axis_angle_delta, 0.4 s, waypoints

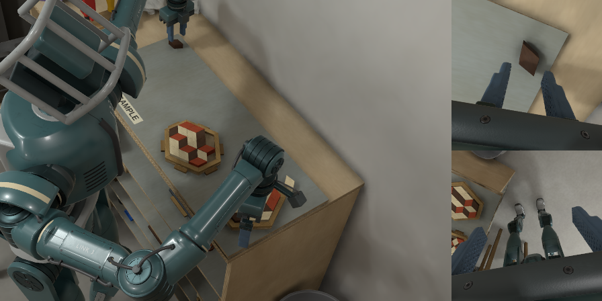R 476 -69 396, 0 0 -100, 0 -100 0, 110. L 47 782 70, 2 0 -100, 54 84 1, 40. Base. Camera 532 -825 1527, -10 63 -77, 96 26 8

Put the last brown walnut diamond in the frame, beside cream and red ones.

right position: 0.0 -0.1 0.0
left position: -0.2 0.3 -0.1; rotation: 0.19 0.31 0.93 1.0
base: 0.0 0.0 0.0
